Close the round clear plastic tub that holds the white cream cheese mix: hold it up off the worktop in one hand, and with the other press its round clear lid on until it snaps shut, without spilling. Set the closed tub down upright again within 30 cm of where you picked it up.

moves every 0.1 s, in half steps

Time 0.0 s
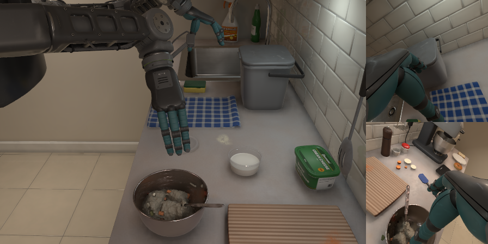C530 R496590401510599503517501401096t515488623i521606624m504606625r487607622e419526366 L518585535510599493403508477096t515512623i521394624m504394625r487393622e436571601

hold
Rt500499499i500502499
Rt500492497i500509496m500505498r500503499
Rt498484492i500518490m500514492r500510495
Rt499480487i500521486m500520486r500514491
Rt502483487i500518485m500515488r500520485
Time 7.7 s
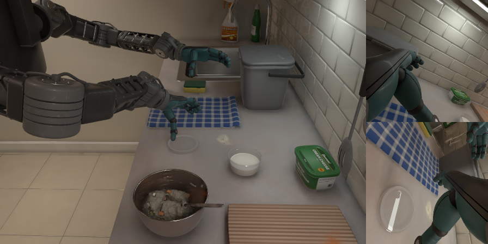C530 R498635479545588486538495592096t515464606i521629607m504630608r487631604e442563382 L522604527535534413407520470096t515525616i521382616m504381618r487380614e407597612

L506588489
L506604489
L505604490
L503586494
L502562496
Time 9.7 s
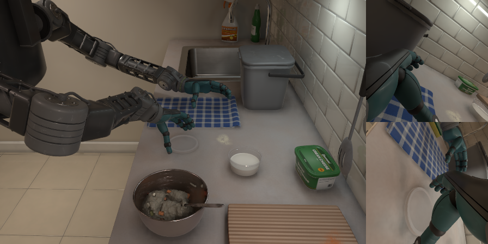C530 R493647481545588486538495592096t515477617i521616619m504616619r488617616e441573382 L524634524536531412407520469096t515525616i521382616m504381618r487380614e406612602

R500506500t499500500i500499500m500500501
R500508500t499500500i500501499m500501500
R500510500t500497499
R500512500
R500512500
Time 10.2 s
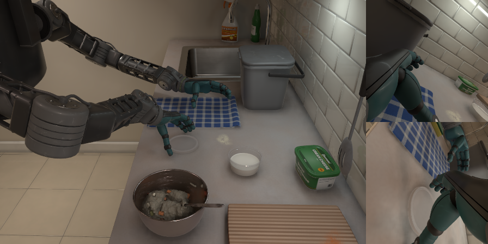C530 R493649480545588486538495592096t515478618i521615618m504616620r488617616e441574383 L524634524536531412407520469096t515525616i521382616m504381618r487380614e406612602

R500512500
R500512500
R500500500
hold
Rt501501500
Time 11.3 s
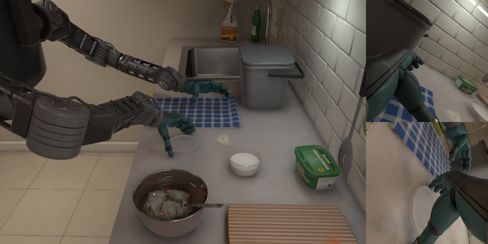C530 R494650481545588486539495592096t514479619i521611621m504610622r488611619e441575383 L524634524536531412407520469096t515525616i521382616m504381618r487380614e406612602

R511502506i500489506m500489504r500488504
Rt502514504i500489503m500491502r500491501
Rt502508503i500498501m500501501r500497500
Rt503511503i500496501m500502500r500499500
Rt503514504i501495502m500502500
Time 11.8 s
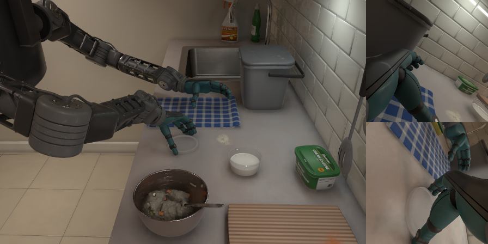C530 R495649482545588486539495592096t512488623i520605624m504604625r488601622e441575384 L524634524536531412407520469096t515525616i521382616m504381618r487380614e406612602

hold
Rt503515504i501492503m500496501r500498500
R500508500t503513503
Rr500498500
Ri500492502
Rt504514503m500499500r500499500
hold
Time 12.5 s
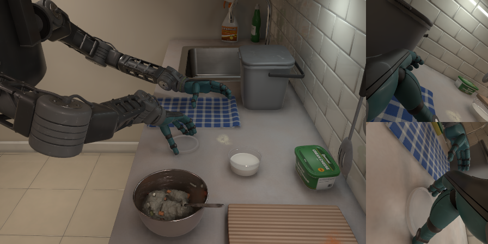C530 R495649482545588486538495592096t512490623i520603625m504601626r488599622e441575384 L524634524536531412407520469096t515525616i521382616m504381618r487380614e406612602

Rt504513504i500495502
R499506499t504511503i500496501
R499504499t504510503i500497501m500501500
R499502499t504509503
R499500499t503508502
R499496499t503507502i500497501
R500490500t502506502
R504476496
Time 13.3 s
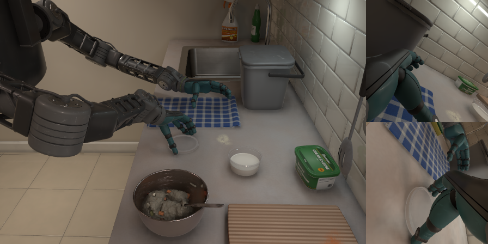C530 R495648481545588486538495592096t514490624i521604625m504602626r488599622e441574384 L524634524536531412407520469096t515525616i521382616m504381618r487380614e406612602

R512460492t500506501
R520440484t499506501i500497501
R530426477t499505501e496444481
R545436466e495444483
R559456455e493454484
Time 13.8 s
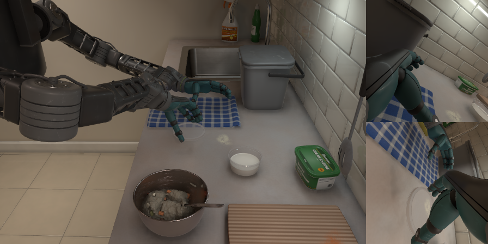C530 R502633476545588486538495592096t513490623i521605625m504602626r488599622e440563380 L524633524536531412407520469096t515525616i521382616m504381618r487380614e406611602

R567478445e493470487
R570492443e496478493 Le500500500
R572500443
R574502441
R574500441
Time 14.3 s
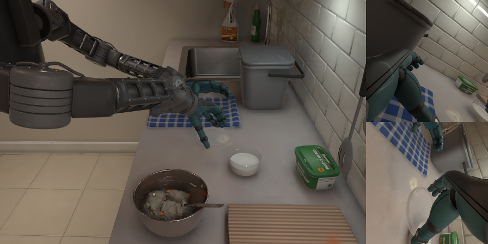C530 R521631461545588486538495592096t513490624i521605625m504602626r488599622e439556378 L524634524536531412407520469096t515525616i521382616m504381618r487380614e406612602

R572500443
R570502445
R562506452
R538514470
R512518489
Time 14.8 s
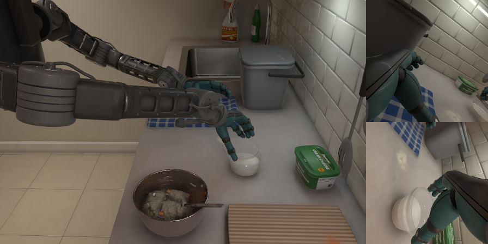C530 R537632448545588486539495592096t513490624i521605625m504602626r488599622e441558381 L524634524536531412407520469096t515525616i521382616m504381618r487380614e406612602

R501512499
hold
hold
Rt499505501i501496501
R500502503
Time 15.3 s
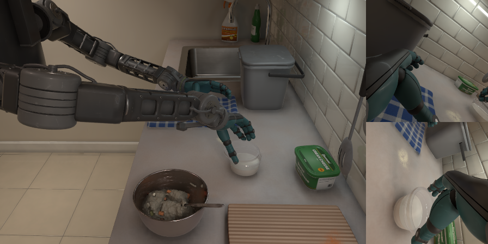C530 R538633447545588486539495592096t513490623i521604625m504602626r488599622e441559381 L524634524536531412407520469096t515525616i521382616m504381618r487380614e406611602

R505504506
R513508507
R514510509t503504501i499502499m500500499
R514510509t503501500m500497499
Rt502500500i500503499
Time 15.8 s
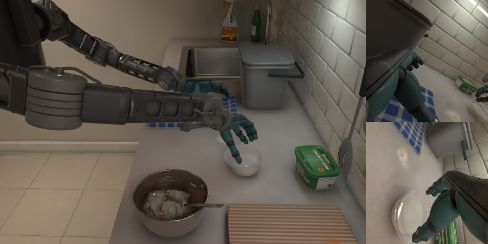C530 R540635449545588486539495592087t514496625i521596627m504601625r488599622e443561384 L524634524536531412407520469096t515525616i521382616m504381618r487380614e406612602

hold
hold
R497496503t500491498i500512496m500509499r500510499
R493492507t500483493i500523491m500517495r500518494
R484492509
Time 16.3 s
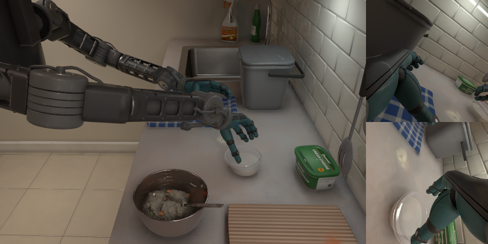C530 R540635450545588486539495592096t515488623i521603625m504607624r488607620e443561384 L524634524536531412407520469096t515525616i521382616m504381618r487380614e406611602

R476494515
R471498519i500507496
R468504522
R473510518
R478518512
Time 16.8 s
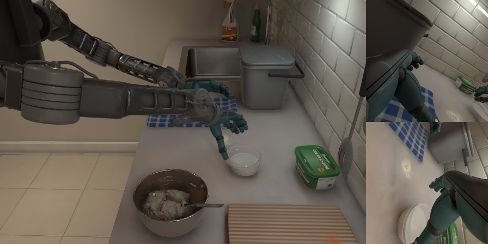C530 R533635455545588486539495592096t515479618i521615620m504616620r488617616e442558383 L524634524536531412407520469096t515525616i521382616m504381618r487380614e406611602

R487522507
R496522504
R501520501e507502510
R500516500e505498509
Re503500503
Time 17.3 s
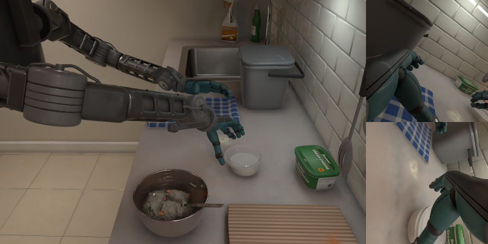C530 R531640456545588486539495592096t515479618i521615620m504616620r488617616e443560384 L524634524536531412407520469096t515525616i521382616m504381618r487380614e406612602

hold
hold
hold
R504500502
R508500503
R510500505
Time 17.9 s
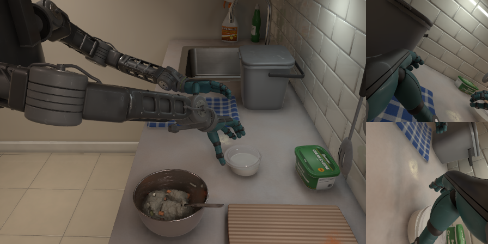C530 R532640456545588486539495592096t515479618i521615620m504616620r488617616e443560385 L524634524536531412407520469096t515525616i521382616m504381618r487380614e406612602

R510500505
R510500505
R510500505
R508500506
R508500503
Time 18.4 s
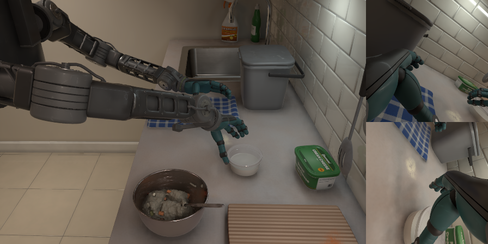C530 R535640458545588486539495592096t515479618i521615620m504616620r488617616e444560387 L524634524536531412407520469096t515525616i521382616m504381618r487380614e406612602

R508500503
R507500504
hold
hold
hold
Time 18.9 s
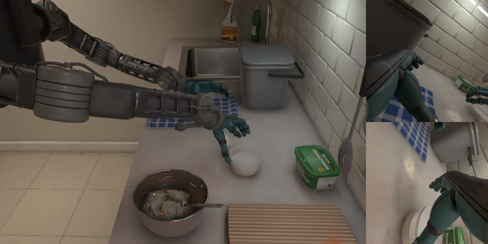C530 R536640458545588486539495592096t515478618i521615620m504616620r488617616e445561388 L524634524536531412407520469096t515525616i521382616m504381618r487380614e406612602

R495502494
R489504488
R482504481
R475504477
R474506472
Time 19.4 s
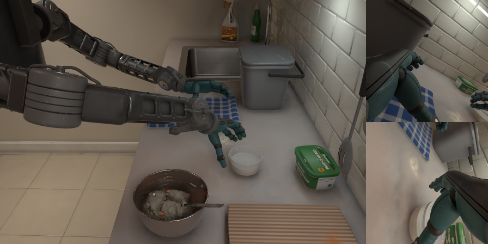C530 R531641454545588486539495592096t515478618i521615620m504616620r488617616e443560384 L524634524536531412407520469096t515525616i521382616m504381618r487380614e406612602

R475506474
R477506475
R481504477
R489504483
R496502487
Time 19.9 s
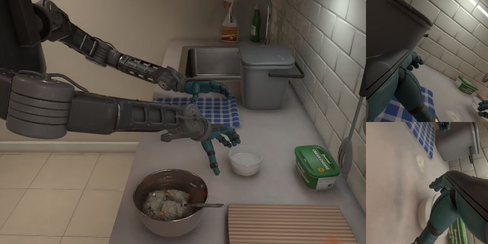C530 R527642448545588486539495592096t515478618i521615620m504616620r488617616e439561377 L524634524536531412407520469096t515525616i521382616m504381618r487380614e406612602

R499500490
R502500490
R502500493
R500498494
hold
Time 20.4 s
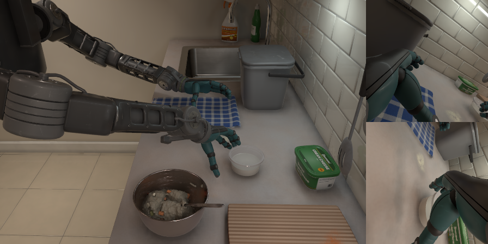C530 R527642446545588486539495592096t515478618i521615620m504616620r488617616e438560376 L524634524536531412407520469096t515525616i521382616m504381618r487380614e406612602

R501500499
hold
hold
R500498503 L503502480
R503494506 L507506458
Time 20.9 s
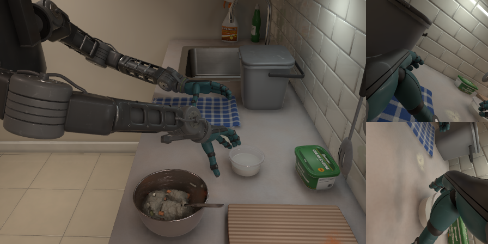C530 R527642447545588486539495592096t515478618i521615620m504616620r488617616e438560376 L524634522536531412407520469096t515525616i521382616m504381618r487380614e406613601

R504478507 L513510432
R504464507 L517512418
R501450504e499468499 L518512409
R497444497501500501500 L517514407
R490434493510498499500 L515514408
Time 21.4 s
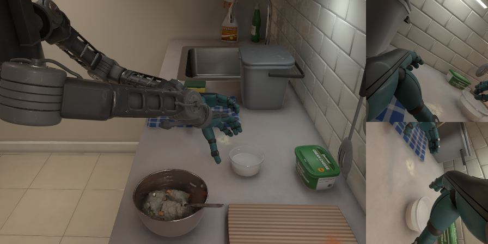C530 R527630447545588487538494592096t515478618i521615620m504616620r488617616e437554375 L528637499535531412407520469096t515525616i521382616m504381618r487380614e411623583

R480432491519496496500 L515516408
R472428488526494495500 L515514408
R469426485530492494500 L518512409
R466424485531490492500 L517512410
R466428485530492494500 L515514411
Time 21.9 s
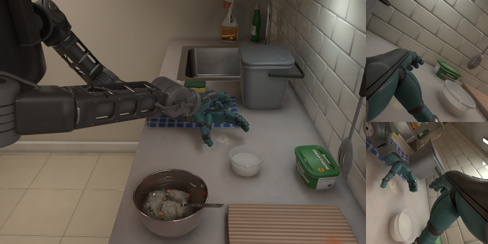C530 R520610445551585512531469590096t515478618i521615620m504616620r488617616e424554361 L533641474535531412407519469096t515525616i521382616m504381618r487380614e416629559

R474442486524494494500 L512512428
R482458490517494495500 L510506449
R490478495510496499500 L505504476
hold
hold
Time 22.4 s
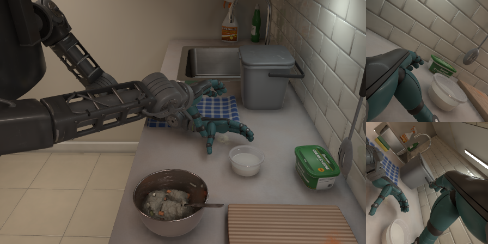C530 R516602443552582523528458587096t515478618i521615620m504616620r488617616e417560355 L534643465536531412407519469096t515525616i521382616m504381618r487380614e418630547

hold
L500500500
hold
R497498500504500499500t500510505i500487505m500487505r500489506 L501500499t500498501i500501501m500501501r500502501
R493492498511498498500t500512506 L504500493t500494503i500503502m500503501
R489486494519494496500m500488504r500489505 L507500487t500498501i500501501m500501501
R485480492527492494500t500509503i501497500m500493501r500491502 L509502480m500501500
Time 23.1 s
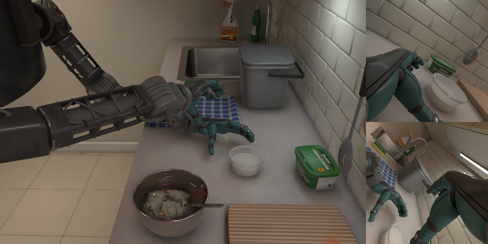C530 R515600443553579530525451584096t515488623i520599626m504604625r488606621e414564353 L535643463536531412407519469096t515521618i521384618m504383619r487382614e419629546

R483478491533492491500t500501500m500502501 L511502479t500502499
R482476490533492491500t500499500m500498500 L512500478
R485474490534492493500t500498500i500504498m500498500 L513500479
R485474490536490491500t500504501i500507498m500499500e470574506 L512500478
R483476491536490491500t500510502i500505498e473576512 L511502479
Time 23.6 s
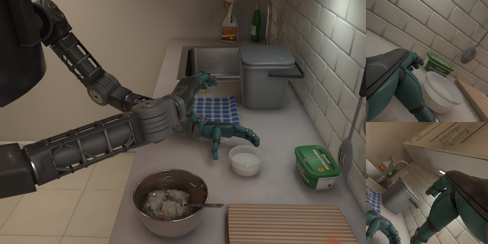C530 R510592441555562556515427566093t515491624i521596627m504601625r488600622e405582352 L538643457535531412407519469096t515523617i521383618m504383619r487382614e422627539

R483478491534492493500t500503500m500499500e475574518 L511502479
R483476491534492493500t500502501i500504499m500497500e478574523 L512502481
R483478491533492491500t500505501i500502499m500496500e479574531 L510500482
R485478492533492491500t501500500i500505498m500499500e483572538 L508502485
R483478494534492493500t500504500i500502499m500499500e486570543 L505502485
